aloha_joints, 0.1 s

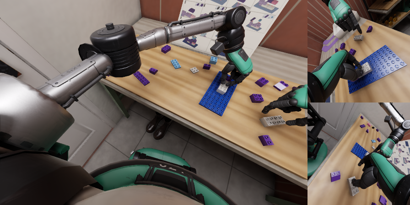R joints -31 69 45 127 105 -75 -47, 354 -307 93, 1 0 -100, 38 93 0, 32, tips 15 14 124, 15 79 125, 6 43 74, -10 40 66, -21 39 60. L joints 89 -5 -83 52 109 -70 -62, 490 -183 59, 0 0 -100, 38 92 0, 0, tips 15 -37 124, 16 -54 124, 6 -44 74, -10 -40 66, -21 -39 60. Torso joints 210. Base. Camera 139 21 421, 46 16 -87, 25 -97 -4
[1.560, -0.091, -1.445, 0.908, 1.908, -1.229, -1.074, 0.00, 0.015, -0.037, 0.124, 0.016, -0.054, 0.124, 0.006, -0.044, 0.074, -0.010, -0.040, 0.066, -0.021, -0.039, 0.060, -0.547, 1.206, 0.792, 2.218, 1.839, -1.313, -0.824, 0.33, 0.015, 0.014, 0.124, 0.015, 0.079, 0.125, 0.006, 0.043, 0.074, -0.010, 0.040, 0.066, -0.021, 0.039, 0.060, 0.210, 0.000, 0.000, 0.000]

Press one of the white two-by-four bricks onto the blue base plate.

[1.561, -0.093, -1.449, 0.908, 1.899, -1.235, -1.069, 0.06, 0.014, -0.037, 0.124, 0.014, -0.072, 0.128, 0.006, -0.044, 0.074, -0.010, -0.041, 0.066, -0.021, -0.039, 0.060, -0.546, 1.206, 0.795, 2.216, 1.841, -1.315, -0.825, 0.33, 0.015, 0.015, 0.124, 0.015, 0.079, 0.125, 0.006, 0.044, 0.074, -0.010, 0.040, 0.065, -0.021, 0.039, 0.060, 0.210, 0.000, 0.000, 0.000]
